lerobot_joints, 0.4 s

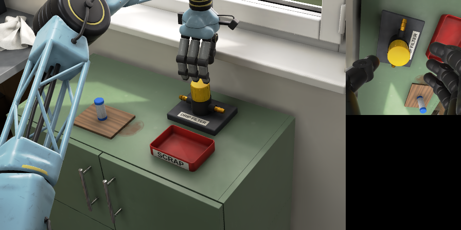R joints -32 67 -45 49 41 80 167, 915 237 984, -7 -1 -100, -98 -20 7, 80, tips 0 -53 176, 30 50 178, 0 50 178, -30 50 178. Torso joints 531. Camera -160 -536 1815, 61 51 -60, 58 -81 -9
{"j1.pos": -31.6, "j2.pos": 67.0, "j3.pos": -44.5, "j4.pos": 48.8, "j5.pos": 41.1, "j6.pos": 80.2, "j7.pos": 167.2, "grip.pos": 53, "thumb_x.pos": 0.0, "thumb_y.pos": -53.3, "thumb_z.pos": 176.0, "index_x.pos": 30.3, "index_y.pos": 50.1, "index_z.pos": 177.9, "middle_x.pos": 0.0, "middle_y.pos": 50.1, "middle_z.pos": 177.9, "ring_x.pos": -30.3, "ring_y.pos": 50.1, "ring_z.pos": 177.9, "t1.pos": 530.6}

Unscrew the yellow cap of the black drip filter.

{"j1.pos": -32.6, "j2.pos": 68.6, "j3.pos": -42.1, "j4.pos": 48.1, "j5.pos": 39.0, "j6.pos": 77.5, "j7.pos": 156.0, "grip.pos": 35, "thumb_x.pos": 0.0, "thumb_y.pos": -38.2, "thumb_z.pos": 176.1, "index_x.pos": 30.3, "index_y.pos": 35.1, "index_z.pos": 178.0, "middle_x.pos": 0.0, "middle_y.pos": 35.1, "middle_z.pos": 178.0, "ring_x.pos": -30.3, "ring_y.pos": 35.1, "ring_z.pos": 178.0, "t1.pos": 530.6}
